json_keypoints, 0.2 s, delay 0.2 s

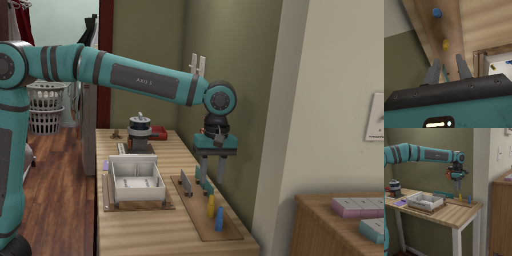R 519 -393 107, 0 1 -100, -92 39 0, 36. Camera -148 -1137 500, 60 76 -25, 80 -60 9
{"arm": {"points": [518.9, -394.0, 226.5, 544.5, -404.0, 106.4, 493.3, -382.3, 106.6]}}

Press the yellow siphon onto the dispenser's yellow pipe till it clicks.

{"arm": {"points": [516.5, -407.8, 208.0, 542.0, -418.6, 88.0, 490.8, -396.9, 88.0]}}
